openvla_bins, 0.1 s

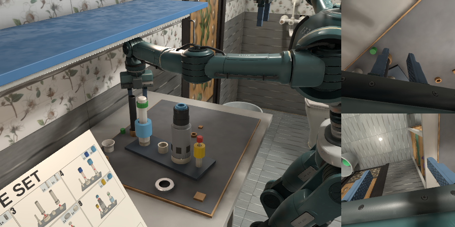R 375 -379 1247, 1 89 46, -45 41 -79, 110. L -117 -34 1113, 2 89 45, 98 -9 15, 37. Base. Camera 1427, -1 -89 -46

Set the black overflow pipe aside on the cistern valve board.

128 128 128 128 128 128 255 125 132 122 128 128 128 85 128 128 128
